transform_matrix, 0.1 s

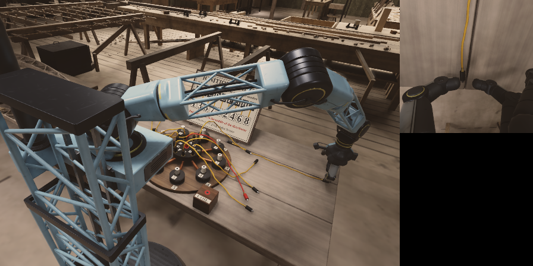R 635 -650 904, 9 -1 -100, 100 2 9, 23, tips 0 -25 158, 30 124 157, 0 22 160, -30 121 160. Base. Camera -340 -454 1621, 75 35 -56, 46 -88 6
matrix: -0.019 0.996 0.092 0.635 1.000 0.020 -0.007 -0.650 -0.009 0.092 -0.996 0.904; gripper: 0.023; thumb: 0.000 -0.025 0.158; index: 0.030 0.124 0.157; middle: 0.000 0.022 0.160; ring: -0.030 0.121 0.160
base: 0.000 0.000 0.000

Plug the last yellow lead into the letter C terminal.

matrix: -0.072 0.993 0.092 0.630 0.997 0.072 -0.002 -0.648 -0.009 0.092 -0.996 0.888; thumb: 0.000 -0.024 0.157; ring: -0.030 0.126 0.156
